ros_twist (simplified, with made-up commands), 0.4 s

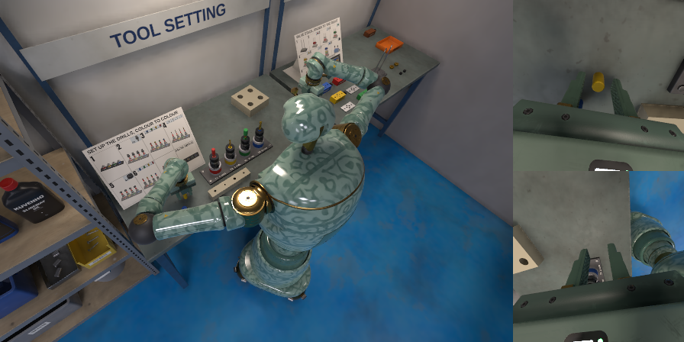R 351 -352 246, 0 -1 -100, -100 -2 0, 30. L 403 323 26, -1 1 -100, -16 -99 -1, 42. Base. Camera -184 490 1069, 39 -40 -83, -64 -76 7

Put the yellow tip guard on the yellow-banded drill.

right_twist: {linear: {x: 0.000, y: 0.000, z: 0.000}, angular: {x: 0.00, y: 0.00, z: 0.00}}
right_gripper: {position: 0.030}
left_twist: {linear: {x: 0.000, y: 0.001, z: 0.000}, angular: {x: 0.00, y: -0.01, z: 0.00}}
left_gripper: {position: 0.000}
cmd_vel: {linear: {x: 0.000, y: 0.000}, angular: {z: 0.000}}
